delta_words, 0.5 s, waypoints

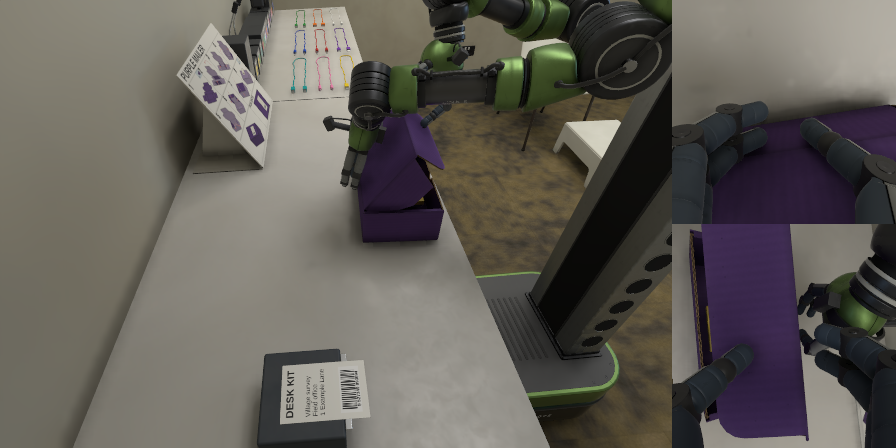R 149 357 715, -50 75 -44, -83 -56 -1, 47, tips 0 -33 145, 12 32 147, -12 32 147. L 20 486 675, -21 98 -1, 24 6 97, 25, tips 0 21 146, 12 -20 146, -12 -20 146. Base. Camera 571, -2 68 73, 100 3 0

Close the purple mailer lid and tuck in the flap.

R right 1 down 40 tipright 1 open 1t500499500i500500500m500500500 L down 1 near 1 tipright 1 open 1t500500499i500501500m500500500 B500500500
